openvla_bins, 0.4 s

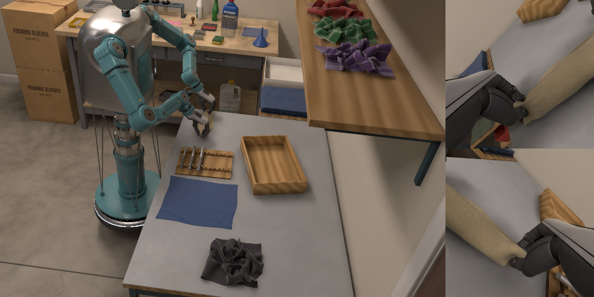R -111 -73 2002, -6 80 59, 99 13 -7, 2, tips 15 38 123, 21 55 125, 4 56 125. L -84 -196 2171, -6 80 59, -99 -13 7, 0, tips 14 -43 123, 22 -54 126, 4 -46 122. Base. Camera 1960, 6 -80 -59

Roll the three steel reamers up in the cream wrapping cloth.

128 129 128 128 128 128 99 125 88 141 129 162 137 127 150 132 128 128 128 128 128 128 99 125 171 141 130 92 137 127 102 132 128 128 128
